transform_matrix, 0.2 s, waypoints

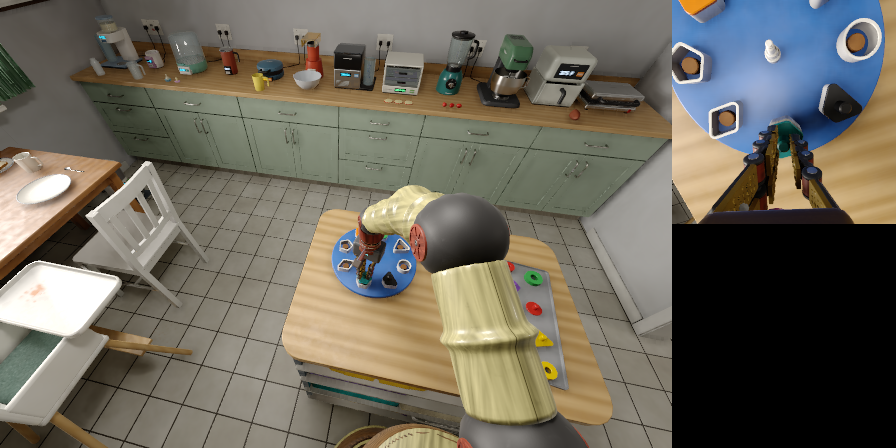R 562 293 79, 0 0 -100, -16 -99 0, 14. Base. Camera 52 222 915, 62 22 -75, 33 -94 0
matrix: 0.987 -0.161 0.001 0.562 -0.161 -0.987 0.001 0.293 0.000 -0.001 -1.000 0.079; gripper: 0.014
base: 0.000 0.000 0.000

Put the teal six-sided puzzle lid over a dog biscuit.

matrix: 0.987 -0.161 0.001 0.562 -0.161 -0.987 0.001 0.292 0.001 -0.001 -1.000 0.069; gripper: 0.008
